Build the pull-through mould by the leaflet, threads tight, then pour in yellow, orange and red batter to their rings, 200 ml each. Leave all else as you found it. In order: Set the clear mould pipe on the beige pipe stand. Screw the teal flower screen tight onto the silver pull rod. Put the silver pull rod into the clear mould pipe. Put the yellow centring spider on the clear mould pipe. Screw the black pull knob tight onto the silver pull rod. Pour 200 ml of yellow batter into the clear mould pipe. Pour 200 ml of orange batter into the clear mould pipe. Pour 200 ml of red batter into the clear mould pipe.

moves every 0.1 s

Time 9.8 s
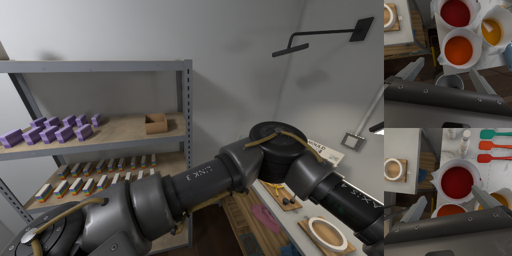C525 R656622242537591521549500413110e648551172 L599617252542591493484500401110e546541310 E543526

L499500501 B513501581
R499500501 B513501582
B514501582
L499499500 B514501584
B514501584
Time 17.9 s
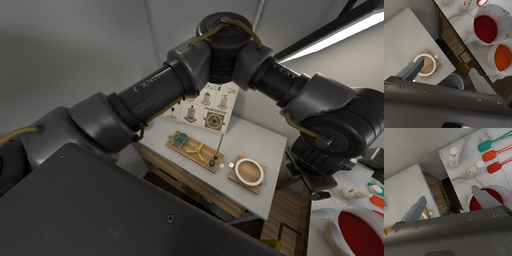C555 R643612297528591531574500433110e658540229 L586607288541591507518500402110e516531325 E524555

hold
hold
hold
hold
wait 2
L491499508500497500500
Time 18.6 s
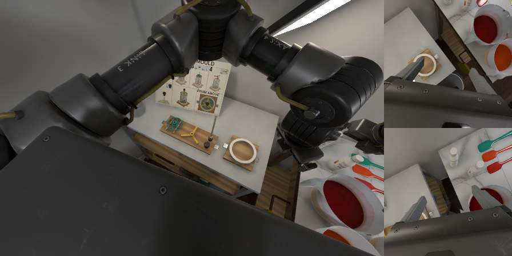C559 R640611305527591532577500436110e658539237 L583606293541591509522500402110e512530327 E521559

L480497516500494500500e485487511
L469495526500490500500e477481516
L460495533500487500500e470483521
L456494537499486500500e465481521
L455494537499486501500e464478518
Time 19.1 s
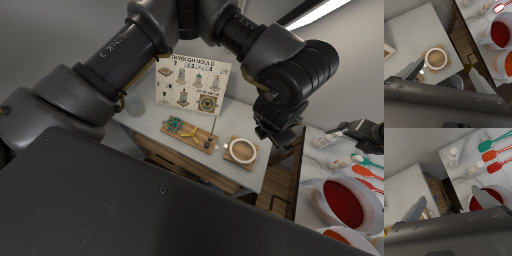C559 R640611305527591532577500436110e658539237 L567603307539590517540499408110e499522336 E521559

L455494537500486501500e463481517
L455494537500486501500e461487518
L454494537500485501500e459489517
L453495537500485501500e459481511
L453496536500485501500e458481509
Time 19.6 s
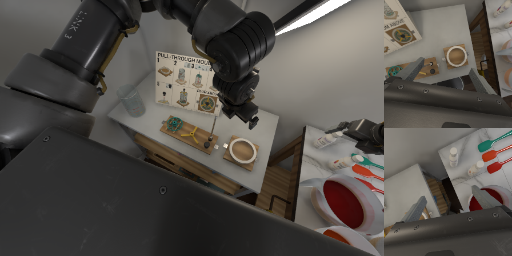C559 R640611305527591532577500436110e658539237 L543600327533591526563499422110e478513344 E521559

L452497535500485501500e456489510
L451499533499485501500e454496511
L450500532499485500500e453499509
L450501530500486500500
L448503529500486501500
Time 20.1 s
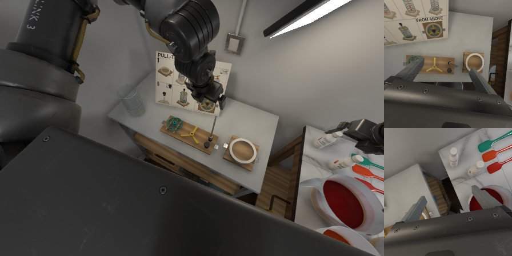C559 R640611305527591532577500436110e658539237 L517600344525591533581499442110e453511349 E521559

L447505527500486501500e454503502
L447506525500486501500e456496497
L447507523500486501500e456497495
L446508521500486500500e454505494
L445511519500486500500
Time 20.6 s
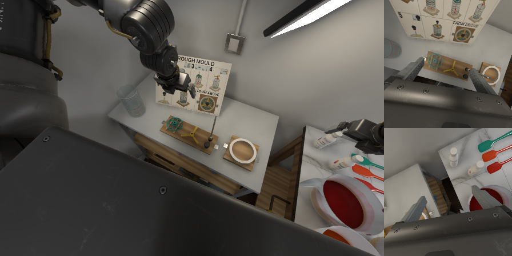C559 R640611305527591532577500436110e658539237 L488603357515591538593499465110e427512349 E521559

L445512518500486501500
L444513517500486501500
L445514516500487500500
L445514515500487500500e454517483
L445514514500487501500
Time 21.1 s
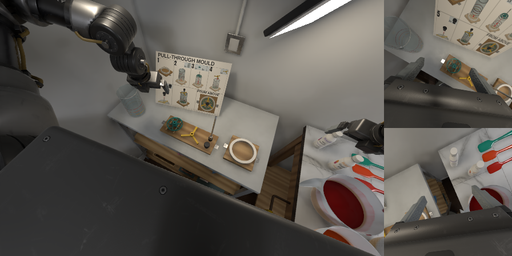C559 R640610305527591532577500436110e658539237 L459610366505592539599499488110e401522342 E521559

L445514514500487501500
L445515514500486501500
L444515514500486500500
L444515514500487500500
L448515514500488500500
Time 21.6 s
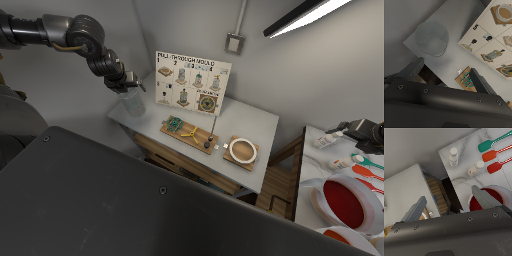C559 R640610305527591532577500436110e658539237 L430618373495592539599499513110e379533329 E521559

L454516514500489501500
L470519512500493501500
L487520510501497501500e498514500
L497513507
hold
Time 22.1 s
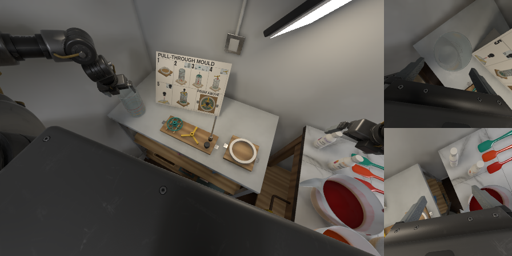C559 R640611305527591532577500436110e658539237 L416628379490592538597500524110e374541325 E521559

hold
hold
L504507501500499499500
L507516504
L504522507
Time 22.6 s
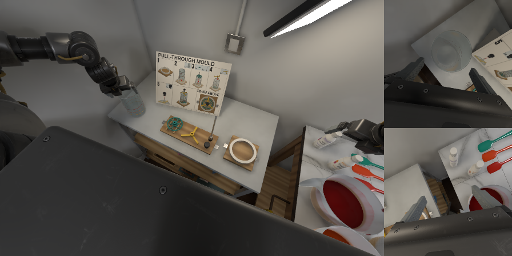C559 R640611305527591532577500436110e658539237 L418631380491592538597500525110e376542327 E521559

L500524509e505512507
L497524510e503515505
L497522511
L496516512
L497509514500500500500
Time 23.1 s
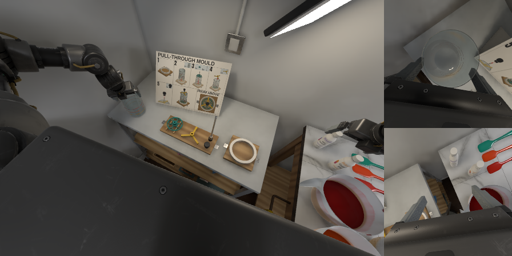C559 R640610305527591532577500436110e658539237 L417642385491592538597500524110e379547330 E521559

L497504515
L497501514
L498500508
hold
hold
